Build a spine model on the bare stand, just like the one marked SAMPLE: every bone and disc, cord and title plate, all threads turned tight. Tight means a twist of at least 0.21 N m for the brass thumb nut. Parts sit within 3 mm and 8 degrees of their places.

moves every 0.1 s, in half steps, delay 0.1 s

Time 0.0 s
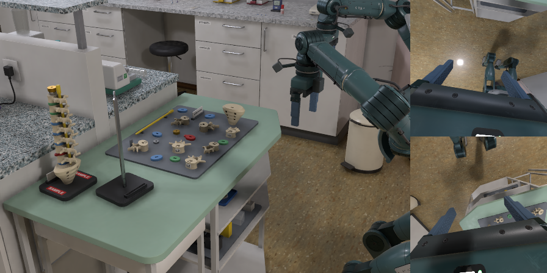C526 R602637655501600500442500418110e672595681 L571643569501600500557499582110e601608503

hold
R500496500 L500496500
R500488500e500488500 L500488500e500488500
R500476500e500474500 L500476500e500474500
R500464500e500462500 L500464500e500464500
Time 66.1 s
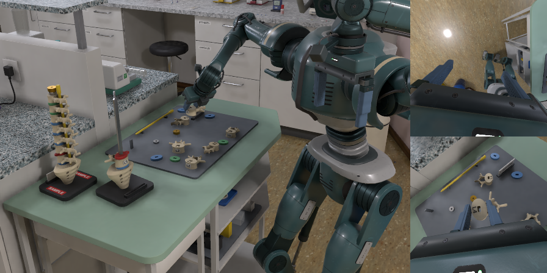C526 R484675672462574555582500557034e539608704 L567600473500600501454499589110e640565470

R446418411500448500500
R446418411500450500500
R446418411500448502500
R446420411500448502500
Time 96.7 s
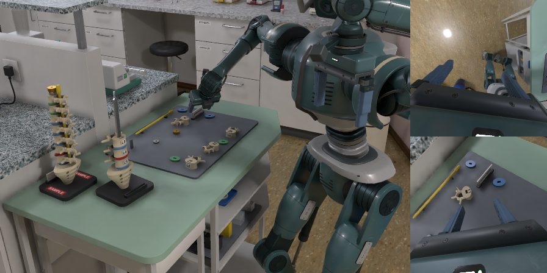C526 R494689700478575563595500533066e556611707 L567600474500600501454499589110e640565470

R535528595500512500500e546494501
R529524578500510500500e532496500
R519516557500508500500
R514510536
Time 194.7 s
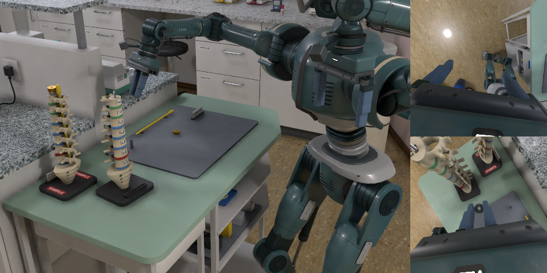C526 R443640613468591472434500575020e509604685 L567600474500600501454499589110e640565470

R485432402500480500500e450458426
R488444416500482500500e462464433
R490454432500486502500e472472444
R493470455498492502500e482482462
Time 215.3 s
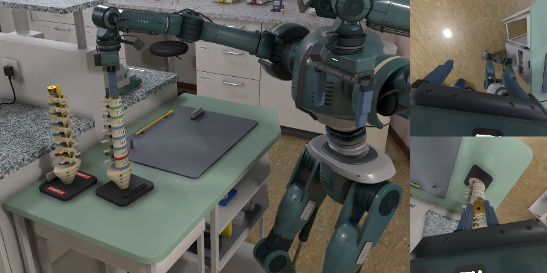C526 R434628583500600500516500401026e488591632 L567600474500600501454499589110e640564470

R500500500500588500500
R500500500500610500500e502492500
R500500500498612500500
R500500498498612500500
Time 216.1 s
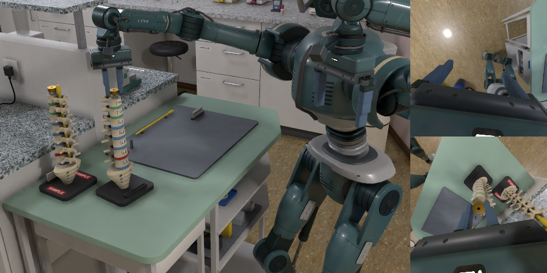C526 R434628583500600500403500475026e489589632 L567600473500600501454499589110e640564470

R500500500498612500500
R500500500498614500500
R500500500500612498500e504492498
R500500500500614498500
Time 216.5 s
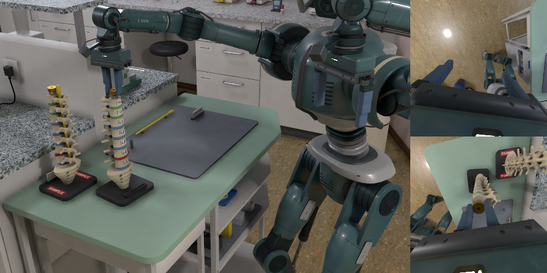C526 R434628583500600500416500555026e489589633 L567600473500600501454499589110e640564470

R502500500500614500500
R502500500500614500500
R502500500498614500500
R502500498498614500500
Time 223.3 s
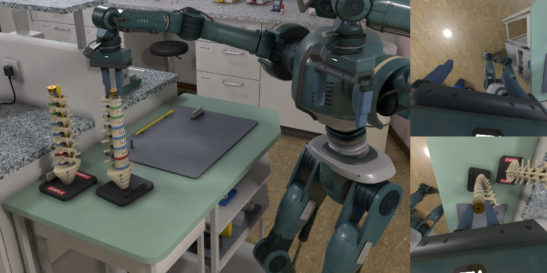C526 R434628583500600500407500537026e489589632 L567600474500600501454499589110e640565470

R500500500500614500500
R502500500500612498500
R502500500498612500500
R502500500498614500500
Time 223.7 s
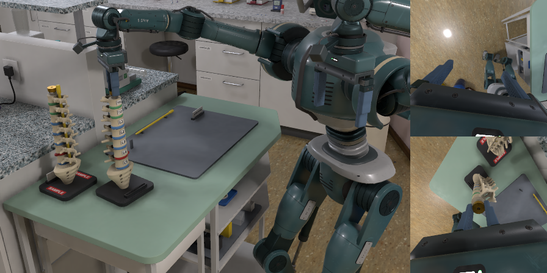C526 R434628583500600500464500593026e489588632 L567600473500600501454499589110e640565470

R502500498498614498500
R502500498500614498500
R502500498500614498500
R502500498500612500500
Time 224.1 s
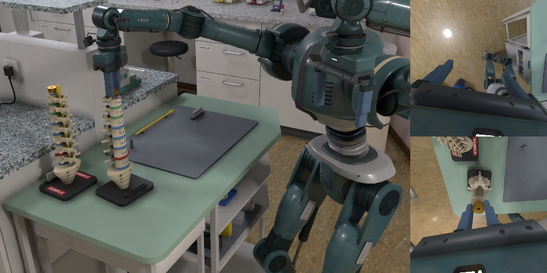C526 R434628583500600500546500589026e489588633 L567600474500600501454499589110e640565470

R502500498498614500500e500492500
R500500498498614500500
R500500498498612498500
R500500498498612498500
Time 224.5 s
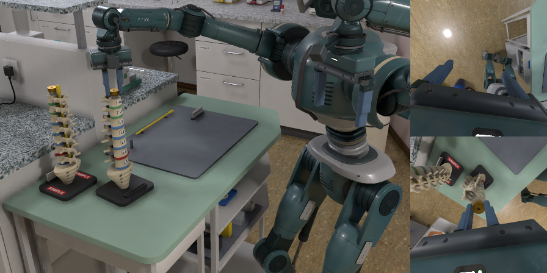C526 R434628583500600500597500525026e490586633 L567600474500600501454499589110e640564470

R500500498500614500500
R500500498500606500500
R500500498500566500500
R500500498498526500500
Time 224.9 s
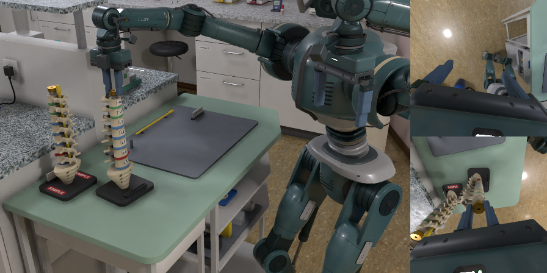C526 R434628583500600500587500450026e490586632 L567600474500600501454499589110e640565470

hold
hold
R500500498500498500510
R500500498500498500508
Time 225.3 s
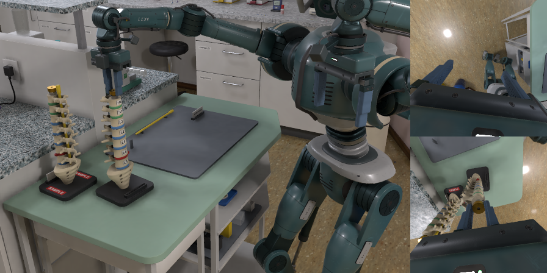C526 R434628583500600500584500446026e490586633 L567600474500600501454499589110e640565470

hold
hold
R500500502500492500500
R500500502500454500500
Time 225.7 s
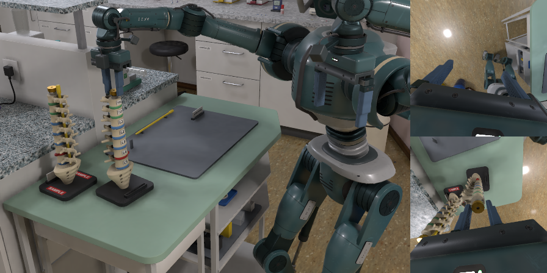C526 R434628582500600500585500447034e490586632 L567600474500600501454499589110e640565470

R500500500500412500500
R500502500500392500500
R500500500502388500500e502500500
R500500500502388500500
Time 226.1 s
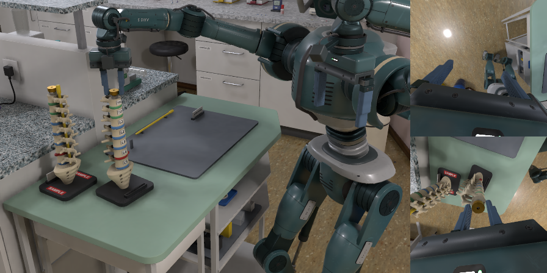C526 R434628583500600500600500507034e489587633 L567600473500600501454499589110e640565470

R500498500500386502500
R500500500500386500500
R500500500500386500500
R500500500500386500500
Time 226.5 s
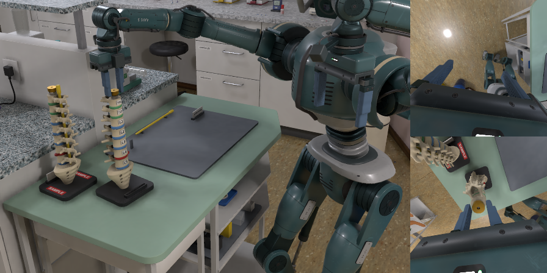C526 R434628583500600500561500579034e489587633 L567600474500600501454499589110e640564470

R500500500500386502500
R500500500500386502500
R498500500502388500500
R498500500502388500500
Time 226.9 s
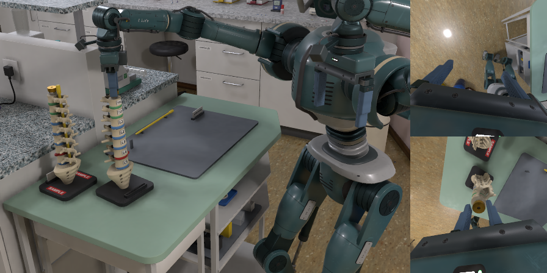C526 R434628583500600500482500598034e489588633 L567600474500600501454499589110e640564470

R500500500500386500500
R502500502500386500500
R500500500500386500500e502498500
R500502500500386500500
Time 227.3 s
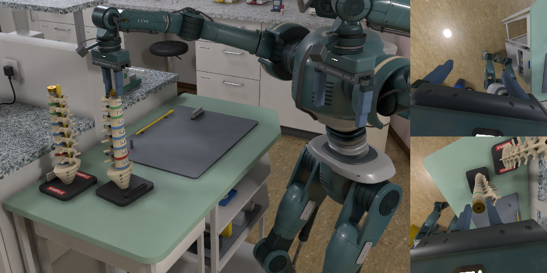C526 R434628583500600500415500553034e489589632 L567600474500600501454499589110e640564470

R500500500500386502500
R500500500500388502500
R500500500500386500500
R500500500502386500500
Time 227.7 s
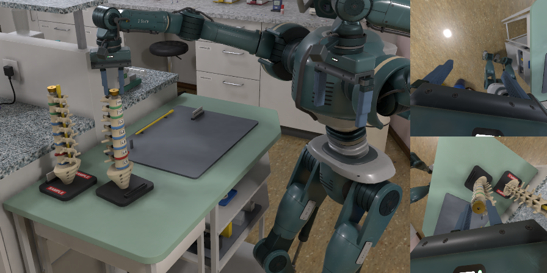C526 R434628583500600500404500472034e489589633 L567600474500600501454499589110e640565470

R500500498502388500500
R500500500500388500500
R500500500500386500500
R500500500500386500500
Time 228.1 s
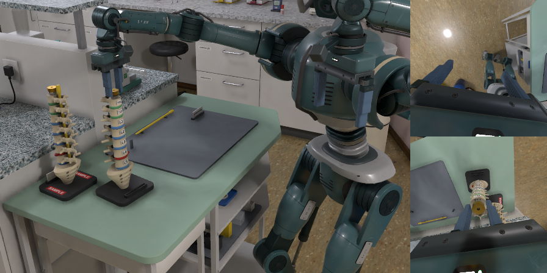C526 R434628583500600500456500410034e488590632 L567600473500600501454499589110e640565470

R500500500500394500500
R500500500500434500500
hold
R500500500502496500500
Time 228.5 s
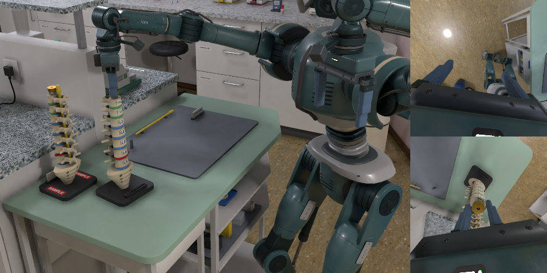C526 R434628583500600500516500401034e488591632 L567600473500600501454499589110e640565470

R500500500502500500489
hold
hold
hold
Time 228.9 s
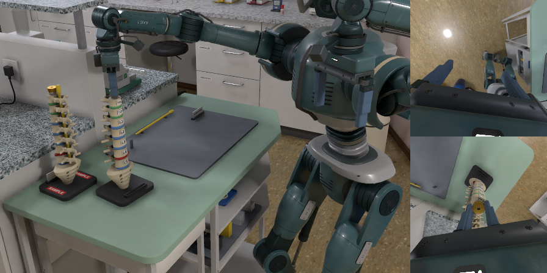C526 R434628583500600501516500401026e488591632 L567600474500600501454499589110e640565470

R500500498498508502500
R500500498498546500500
R500500500500588500500e502492500
R500500500500608500500
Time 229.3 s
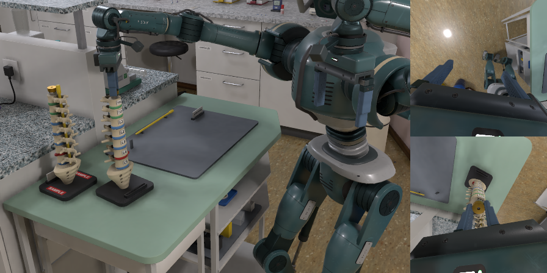C526 R434628583500600500493500400026e488591632 L567600474500600501454499589110e640565470

R500500500498612500500
R500500500498612500500
R500500500500614500500
R500500500500614500500
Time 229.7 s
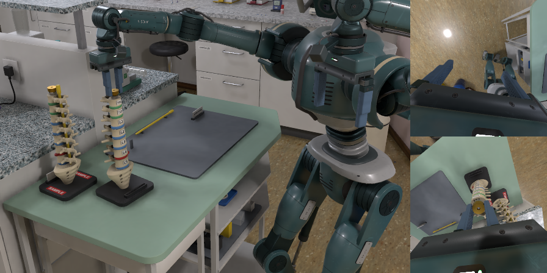C526 R434628583500600500422500438026e488590633 L567600473500600501454499589110e640564470

R500500500498614500500
R500500500498614500500
R500500500500612500500
R500500500500612500500
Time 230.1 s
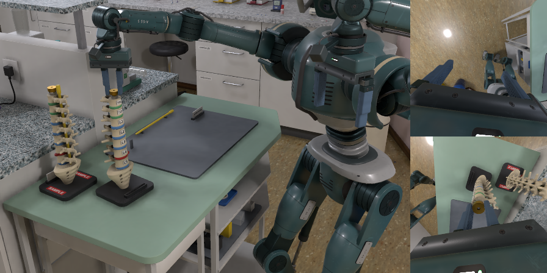C526 R434628583500600500401500517026e489590633 L567600473500600501454499589110e640564470

R500500500500612500500e502490498
R500500500498614500500
R500500500498614500500
R502500500498614498500
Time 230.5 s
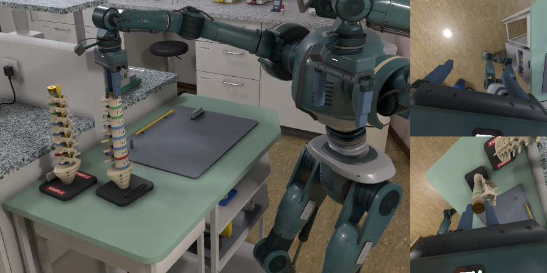C526 R434628583500600500446500584026e489588633 L567600473500600501454499589110e640565470

R502500500500612498500
R502500498500614498500
R502500498500614500500
R500500498500614500500
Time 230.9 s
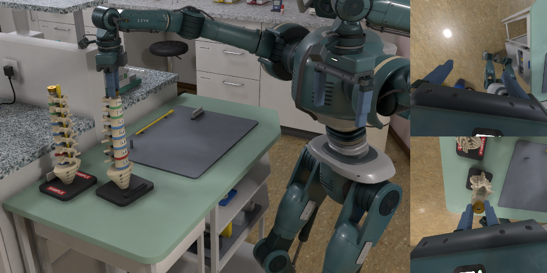C526 R434628583500600500526500597026e489588632 L567600474500600501454499589110e640565470

R500500498498614500500
R500500498498612500500
R500500498498614500500e504490500
R500500498498612500500
